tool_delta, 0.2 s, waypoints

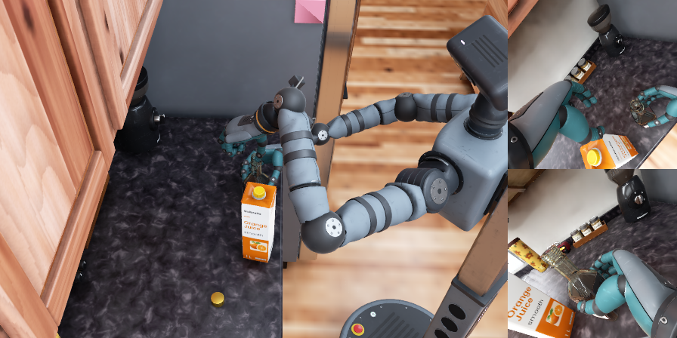R 5 1019 913, -41 34 -85, -90 -1 43, 55, tips 15 5 125, 20 75 126, 3 75 125, -13 75 121, -28 71 109. L -19 838 833, 0 100 1, 92 0 -39, 47, tips 15 -16 124, 23 -77 125, 7 -78 125, -10 -40 66, -21 -39 60. Camera 1116, 0 73 68, 100 0 0

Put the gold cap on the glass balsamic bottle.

R500500500500500500485t501540493i500478495m500488497r500496499l500500500 L449504499500499502500t500500500i500500500m500500500r500500500l500501500
